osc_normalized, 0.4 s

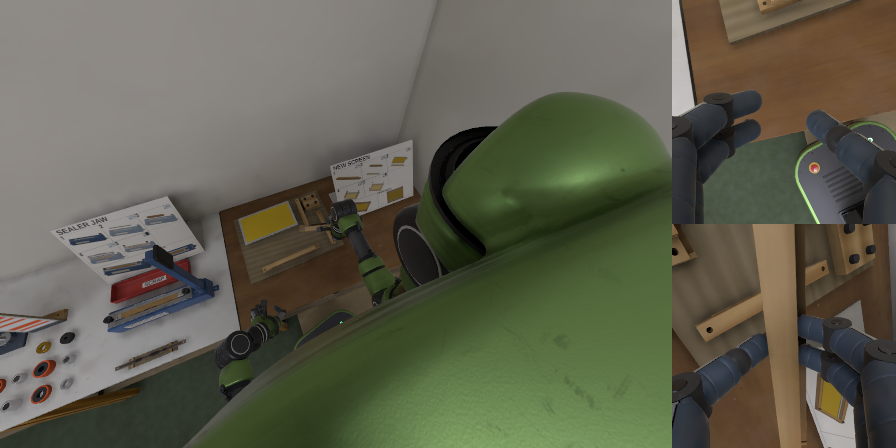R 453 -305 933, 56 -12 -82, 72 -41 56, 16, tips 0 -17 145, 12 16 146, -12 15 147. L 309 82 955, 56 -15 -82, -52 -83 -20, 31, tips 0 25 146, 12 -24 147, -12 -24 147. Base. Head -37 62. Camera 71 -52 1813, 38 -28 -88, -60 -80 -1

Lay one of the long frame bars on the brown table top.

[0.023, 0.004, -0.006, -0.001, 0.006, 0.000, 0.99, 0.000, 0.000, 0.000, 0.000, 0.000, 0.000, 0.000, 0.000, 0.000, 0.023, 0.003, -0.004, -0.001, 0.005, 0.000, 0.51, 0.000, 0.000, 0.000, 0.000, 0.000, 0.000, 0.000, 0.000, 0.000, 0.138, 0.210, -0.292, 0.000, 0.000]
